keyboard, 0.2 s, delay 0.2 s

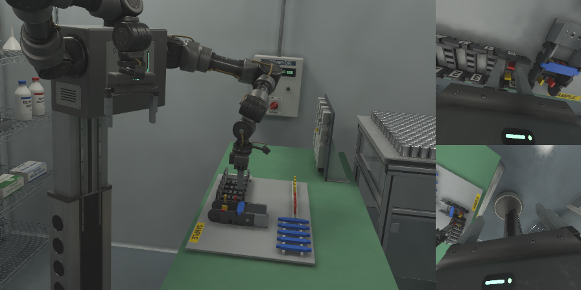R -205 279 1241, 1 100 0, -81 0 -58, 110. L 116 595 1693, 0 100 0, -12 0 -99, 30. Base. Camera 687, 2 26 97, 100 -6 0

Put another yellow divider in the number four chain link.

L> d46 w31 e1
